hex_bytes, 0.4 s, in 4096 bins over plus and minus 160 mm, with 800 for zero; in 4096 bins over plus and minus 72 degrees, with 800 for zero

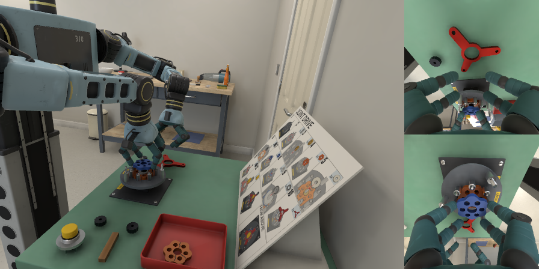R -140 312 607, 4 96 27, -99 0 16, 50, tips 19 -32 131, 19 34 131, -19 23 130, -19 -23 130. L -96 330 745, -10 94 -32, 95 0 -30, 39, tips 19 28 112, 19 -27 112, -19 -27 111, -19 27 112. Base. Camera 403, 3 34 94, 100 -9 0

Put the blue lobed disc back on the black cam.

8377EF8657F47C7803AE4800800800800800800800800800800800800800800800800800800A6B800800800800800800800800800800800800800800800
